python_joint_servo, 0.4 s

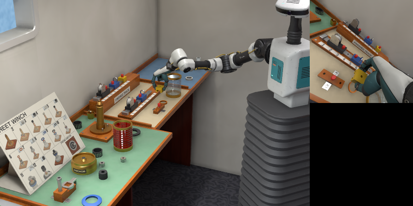R joints 6 58 106 28 -83 58, 446 -539 108, 0 0 -100, 69 -72 0, 32, tips 15 23 124, 24 69 125, 7 69 125, -10 43 56, -22 42 51. Torso joints 364. Base. Camera 1386 1656 1113, -35 -84 -42, -92 38 0
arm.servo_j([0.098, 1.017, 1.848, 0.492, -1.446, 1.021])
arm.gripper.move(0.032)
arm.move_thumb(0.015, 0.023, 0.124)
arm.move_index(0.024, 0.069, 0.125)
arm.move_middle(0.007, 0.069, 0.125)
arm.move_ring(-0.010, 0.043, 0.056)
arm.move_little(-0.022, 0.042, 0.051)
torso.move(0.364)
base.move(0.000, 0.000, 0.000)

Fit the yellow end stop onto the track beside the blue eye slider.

arm.servo_j([-0.058, 1.293, 1.593, 0.771, -1.066, 0.992])
arm.gripper.move(0.017)
arm.move_thumb(0.018, 0.054, 0.113)
arm.move_index(0.022, 0.053, 0.120)
arm.move_middle(0.006, 0.054, 0.119)
arm.move_little(-0.021, 0.042, 0.052)
